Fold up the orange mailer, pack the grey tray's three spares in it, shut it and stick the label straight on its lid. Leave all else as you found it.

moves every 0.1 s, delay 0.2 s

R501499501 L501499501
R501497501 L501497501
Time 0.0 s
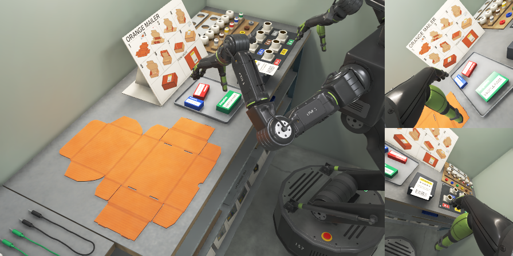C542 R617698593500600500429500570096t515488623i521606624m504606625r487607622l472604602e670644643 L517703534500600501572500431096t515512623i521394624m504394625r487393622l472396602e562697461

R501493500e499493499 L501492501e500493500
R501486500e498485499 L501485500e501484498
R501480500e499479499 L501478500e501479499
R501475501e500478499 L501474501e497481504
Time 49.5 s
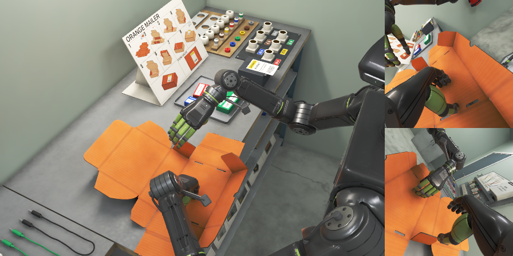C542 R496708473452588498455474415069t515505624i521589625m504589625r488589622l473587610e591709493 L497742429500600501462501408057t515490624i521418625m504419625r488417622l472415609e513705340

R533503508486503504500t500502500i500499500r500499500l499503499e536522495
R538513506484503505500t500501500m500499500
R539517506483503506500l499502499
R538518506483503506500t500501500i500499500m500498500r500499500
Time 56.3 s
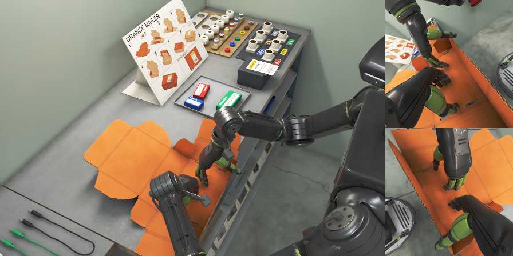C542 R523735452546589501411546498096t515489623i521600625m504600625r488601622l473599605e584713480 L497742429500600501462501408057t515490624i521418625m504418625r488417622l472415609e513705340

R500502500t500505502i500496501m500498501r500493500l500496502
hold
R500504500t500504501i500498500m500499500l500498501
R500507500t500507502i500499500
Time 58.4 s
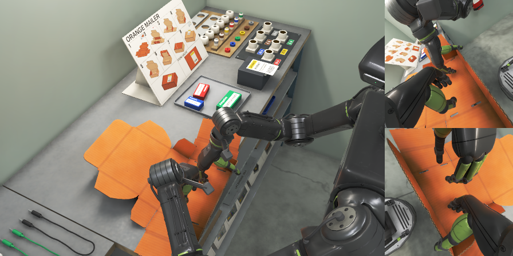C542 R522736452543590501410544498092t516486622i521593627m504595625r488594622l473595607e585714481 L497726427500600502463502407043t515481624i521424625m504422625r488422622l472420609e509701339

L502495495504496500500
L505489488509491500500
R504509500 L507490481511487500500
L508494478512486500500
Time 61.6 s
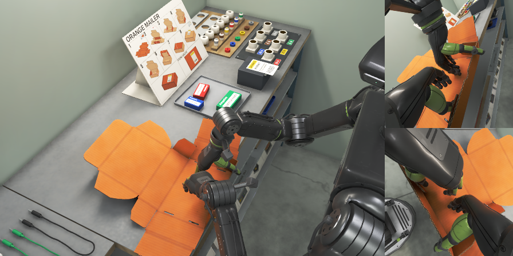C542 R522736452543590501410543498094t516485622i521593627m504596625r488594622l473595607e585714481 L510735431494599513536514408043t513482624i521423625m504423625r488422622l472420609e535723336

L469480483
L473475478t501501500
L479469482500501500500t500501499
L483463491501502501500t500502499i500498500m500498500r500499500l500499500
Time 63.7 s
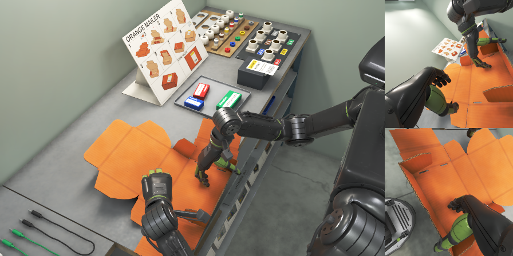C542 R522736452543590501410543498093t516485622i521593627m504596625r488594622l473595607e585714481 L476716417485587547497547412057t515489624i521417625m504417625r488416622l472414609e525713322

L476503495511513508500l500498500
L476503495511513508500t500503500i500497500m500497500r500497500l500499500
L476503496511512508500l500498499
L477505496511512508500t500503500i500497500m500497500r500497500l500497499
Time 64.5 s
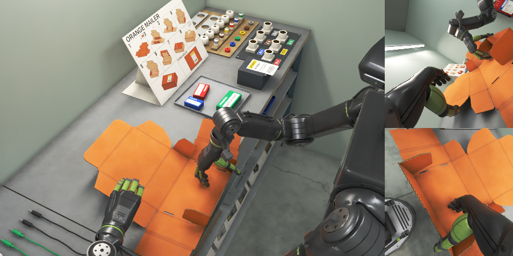C542 R522736452543590501410543498093t516485622i521592627m504595625r488594622l473595607e585714481 L457719414490564576459567438069t515495624i521411625m504411625r488410622l472408608e517709337

L507532516
L511516521
L515502521498499501500
L519491516496498501500
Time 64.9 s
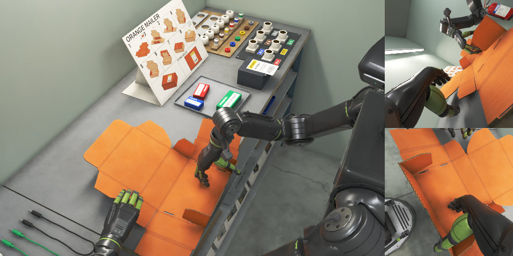C542 R522736452543590501410543498093t516485622i521592627m504595625r488594622l473595607e585714481 L457734417491560579455568443069t515495624i521411625m504411625r488410622l473409609e515708345

L524482507493497502500
L529478501490496502500
L532479508487494503500
L532482520485493504500t502498500
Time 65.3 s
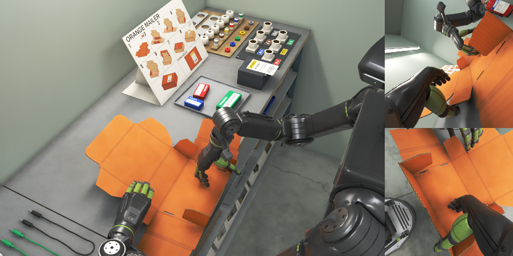C542 R522736452543590501410543498093t516485622i521592627m504595625r488594622l473595607e585714481 L464732423488565575455564437071t514497624i521411625m504411625r488410622l473409609e522714342

L526488533485493504500t502498501
L518495541486493504500
L510505543486493504500
L504516542487493503500t501497500
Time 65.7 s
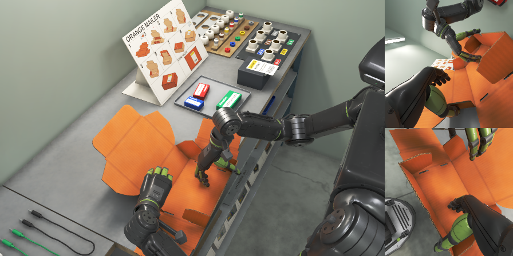C542 R522736452543590501410543498093t516486622i520592627m504595625r488594622l473595607e585714481 L476725430478579557459546421071t515497624i521411625m504411625r488410622l473409609e524716335

L500525535490495503500
L498531528494497502500t500496500
L498523516
hold
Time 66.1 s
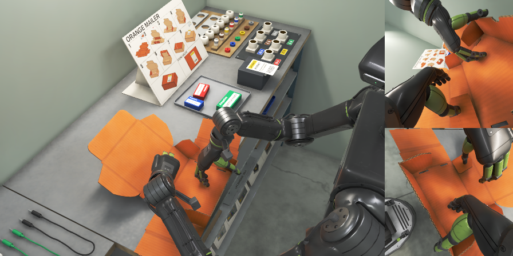C542 R522736452543590501410543498093t516486622i521592627m504595625r488594622l473595607e585714481 L478734448469587538465527410070t516495624i521411625m504411625r488410622l473409609e521714350

L498491494
L497477486500500500500
L492470479
L488473476t501501500
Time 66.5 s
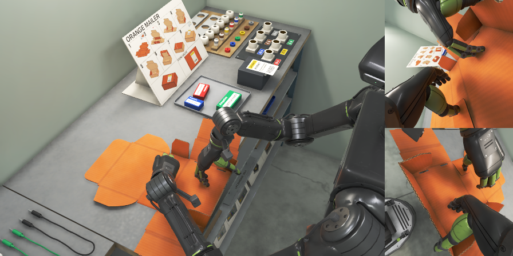C542 R522736452543590501410543498093t516486622i521592627m504595625r488594622l473595607e585714481 L477735449468588536466525409068t515494625i521411625m504411625r488410622l473409609e520713350

L486473476t500502500
L489470478
L494465479
L500461480
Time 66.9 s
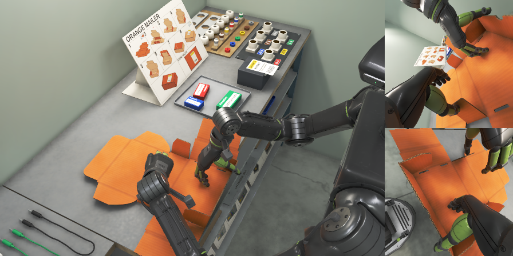C542 R522736452543590501410543498093t516486622i521592627m504595625r488594622l473595607e585714481 L472722439468587537466525409069t516494625i521411625m504411625r488410622l473409609e516709343

L501471487
L501489495
hold
L500500501
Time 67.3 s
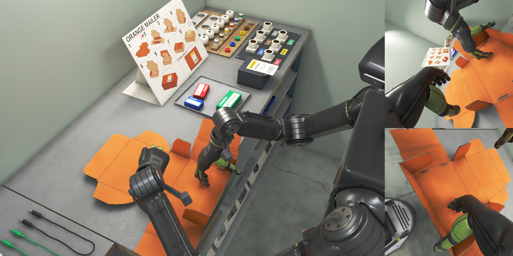C542 R522736452543590501410543498093t516486622i521592627m504595625r488594622l473595607e585714481 L471709432468587537466526410069t515495625i521411625m504411625r488410622l473409609e513705339

L499500501t500499500i500502500m500502500r500502500l500501500
L485509500506500502500t500496500i500503500m500501500
L466521498514501504500t500499500m500502500r500502500l500502500
L454529496518501505500t500496500i500503500m500502500r500503500l500502500
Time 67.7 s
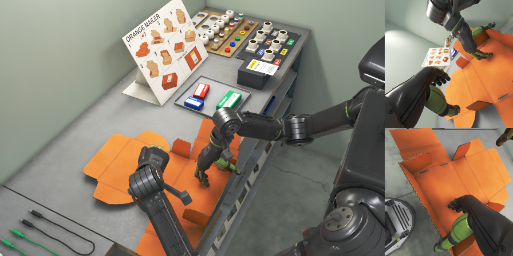C542 R522736452543590501410543498093t516486622i521592627m504596625r488594622l473595607e585714481 L471709432468587538466526410068t515495625i521412625m504411625r488411622l473410609e514706339

L452529496518501505500t499499500i500503500l500504500
L456528496517501505500t500497500r500504500
L459525497515500506500t500489499i500506500m500503500
L466524497512500505500t500500499i500501500m500501500r500503500l500501500
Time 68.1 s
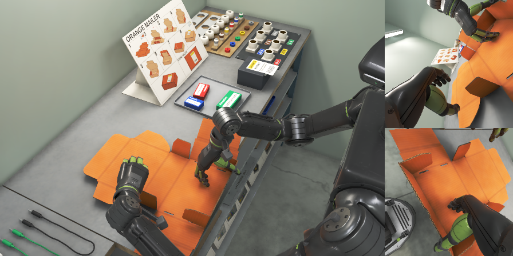C542 R522736452543590501410543498093t516486622i521592627m504595625r488594622l473595607e585714481 L454720431464575556463544418062t515492625i521415625m504413625r488414622l473413609e516709341

L476523499508500504500t500493500i500505500m500504500
L484523499505500503500t500503500i500499500
L487523499504500502500
L494518507
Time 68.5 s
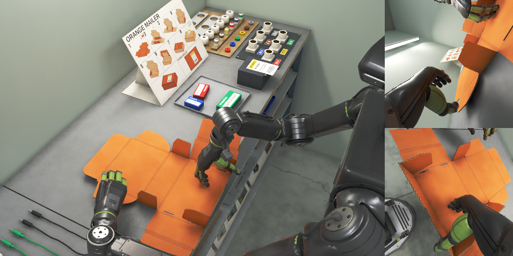C542 R522736452543590501410543498093t516486622i521592627m504595625r488594622l473595607e585714481 L439731430460559570459557429053t515486624i521420625m504416625r488417622l473415609e513705354

L505511521
L512501527
L514489524500500500500
R504509500 L514477515
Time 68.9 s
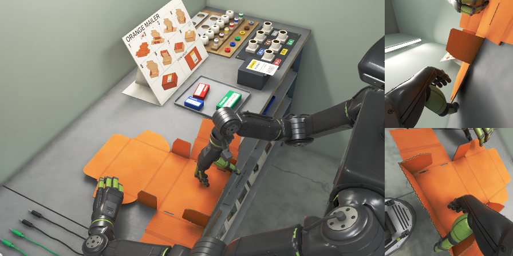C542 R522736452543590501410543498093t516486622i521592627m504595625r488594622l473595607e585714481 L437737434459556572458558431055t515488624i521418625m504418625r488417622l473415609e510700360

L514469504
L515465497
L516464495
L518466493
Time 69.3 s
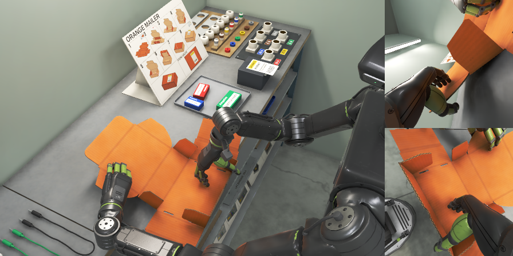C542 R522736452543590501410543498093t516486622i520592627m504595625r488594622l473595607e585714481 L444727440459557572458558430056t516489624i521418625m504418625r488417622l473415609e517709356

L522468491t499499501e507508475
L520475492
L513485496
L502497501t499497500
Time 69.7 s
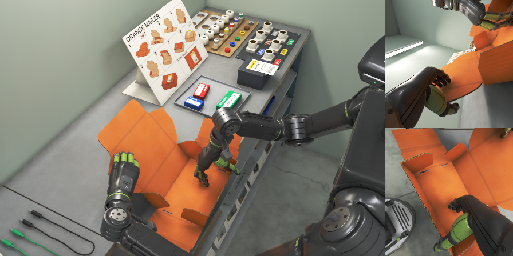C542 R522736452543590501410543499093t516486622i520593627m504596625r488594622l473595607e585714481 L450715437459556572458558430057t515490624i521418625m504418625r488417622l473415609e519712349

L492507505t500497500i500502500r500506500l500506500
L484513500t501493499i500504500m500502500
L479514489t501492499i500505500
L478507476m500503500r500503500l500502500
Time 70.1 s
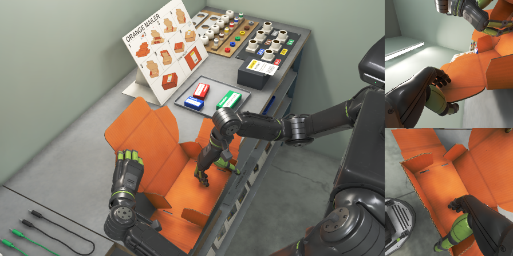C542 R522736452543590501410543499093t516486622i520593627m503596625r488594622l473595607e585714481 L452713436459556572458559431056t514490625i521418625m504418625r488418622l473417609e519713347

L481495467t500504500i500496500m500498500r500494500l500497500
L488479465i500495500m500498500
L496473475l500496500
L500482490l500497500
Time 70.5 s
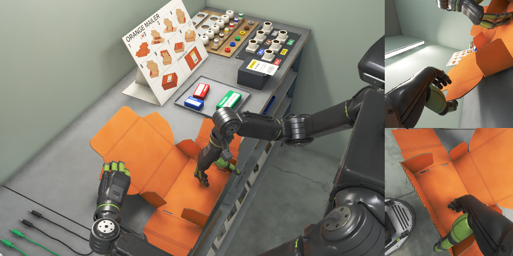C542 R522736452543590501410543499093t516486622i520593627m504596625r488594622l473595607e585714481 L443716427459556572458559431047t515483624i521422625m504420625r488422622l473421609e516709346

Ll500497500
hold
L501499501
L501492497
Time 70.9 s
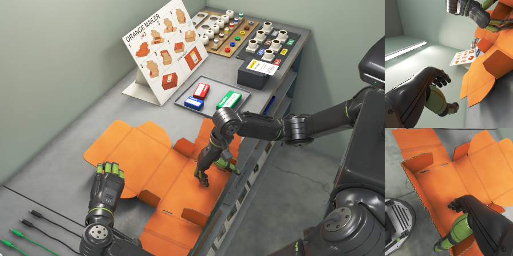C542 R522736452543590501410543499093t516486622i520593627m504596625r488594622l473595607e585714481 L442708420459556572458559431056t515489624i521418625m504418625r488417622l473416609e515707341

L502484493
L502484493
hold
hold
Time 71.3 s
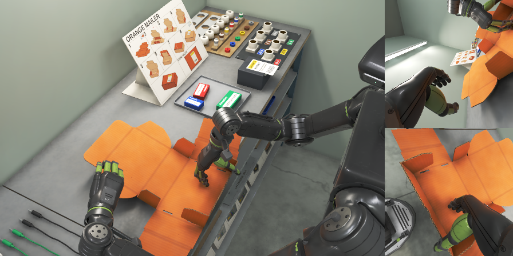C542 R522736452543590501410543499093t516486622i520593627m504596625r488594622l473595607e585714481 L442705419459556572458558431056t515489624i521418625m504418625r488417622l473415609e514707340

hold
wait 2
L501499502
hold
L501499502
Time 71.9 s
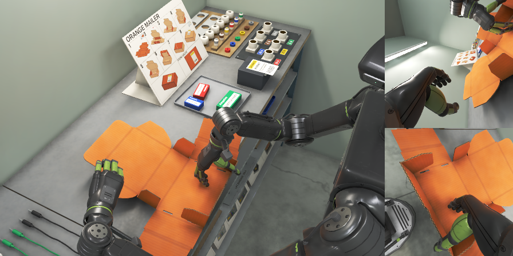C542 R522736452543590501410543499093t516486622i520593627m504596625r488594622l473595607e585714481 L442703418459556572458559431056t515489624i521418625m504418625r488417622l473415609e514707339

hold
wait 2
Lt500503501i500496500m500498500
Lt500516500i500481497m500488499r500495500l500499500
Lt500531495i500468492m500475496r500483498l499489497
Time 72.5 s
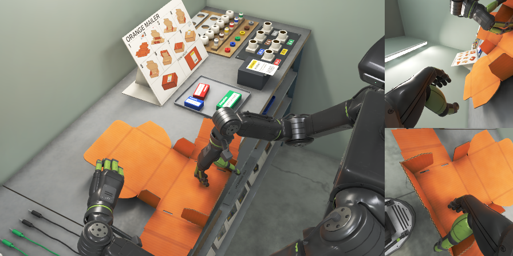C542 R522736452543590501410543499093t516486622i520593627m504596625r488594622l473595607e585714481 L442703419459556572458559431057t515490624i521417625m504418625r488417622l473415609e514707339

Lt500539485i500462484m500465490r500470493l498477490
Lt502530485i499474487m500468487r500463486l498468481
Lt500518486i500484489r500473488l499474481
Lm500488492l499484485
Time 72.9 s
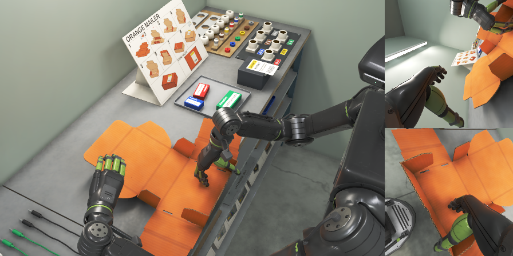C542 R522736452543590501410543499093t516486622i520593627m504596625r488594622l473595607e585714481 L442703419459556572458559431096t515525617i521381614m504388619r488394618l471398603e514707339

Lm500493495r500492494l499493492
Lt499500500i500500501m500497498r500496497
L500500501499498495500t500499500i500501501l500499499
L500501501499494488500t500498502i500502502m500502502r500501501l500501501
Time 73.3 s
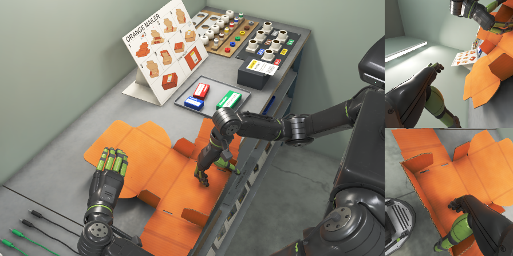C542 R522736452543590501410543499093t516486622i520593627m504596625r488594622l473595607e585714481 L442703418459556572458559431096t515536607i521371607m504370608r488370605l469376584e514707339

L501500501499492484500t500497502i500501501m500501501
L501501501499492483500t500500501i500501501m500501501l500500501
L500501500499492483500t500499500r500501501l501500501
L500501500499492483500i500502501m500501501l500499500
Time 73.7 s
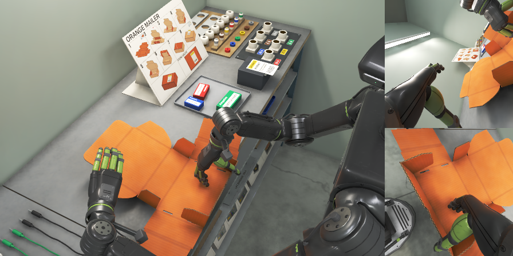C542 R522736452543590501410543499093t516486622i520593627m504596625r488594622l473595607e585714481 L442704418465565567478564427096t515534609i521372609m504372610r488371606l469376585e515707338

L501501501499492483500t500499501i500501501r500502502l501502502
L501501501499492484500t500501500i500501501m500501501r500501501
L500501501499492484500t500500501r500502502l501502502
L500501501499493483500t500495503i500504502m500503501r500502502
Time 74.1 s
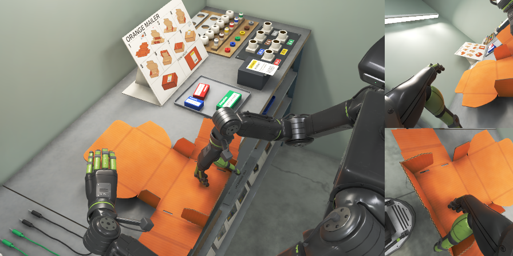C542 R522736452543590501410543499093t516486622i520593627m504596625r488594622l473595607e585714481 L443705418474573564501566425096t515533609i521373610m504372611r488373608l470378588e515707337

L500501501500493483500t500497503i500503502m500503502r500502502l500499499
L500501501499492483500t500497502i500501501m500501500r500502502l500499499
L500501500499492483500t500502499i500499500m500500501r500502501
L499501500499492483500t500499501m500499500r500502501l500501501
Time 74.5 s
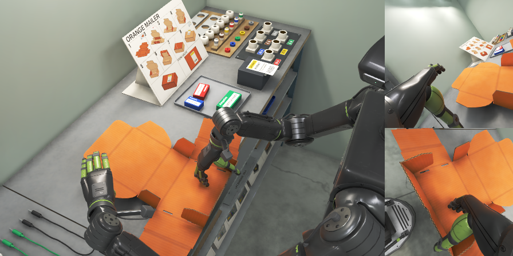C542 R522736452543590501410543499093t516486622i520593627m504596625r488594622l473595607e585714481 L443707418486578561526562426096t515530612i521376612m504375612r488375610l471381590e514706335

L499502500499492483500t500495503i500503501m500501501
L500502501499492483500t500498502i500504503m500504504r500502502l500501501
L500502501499492483500t500499501i500501501m500501501
L500502500499492483500t500504498i500498500m500501501l500501500
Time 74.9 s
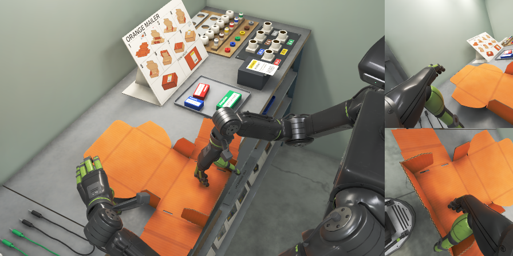C542 R522736452543590501410543499093t516486622i520593627m504596625r488594622l473595607e585714481 L443708418500581559550552430096t515528613i521377612m504375613r488377611l471382592e513705335

L500502500499492484500t500499501i500499500m500501501r500502501
L500502500499492484500t500494503i500504502m500504502l500501501
L500502500499492483500t500496502i500505503m500504503
L500502500499492483500t500497501i500504502m500502500r500502502
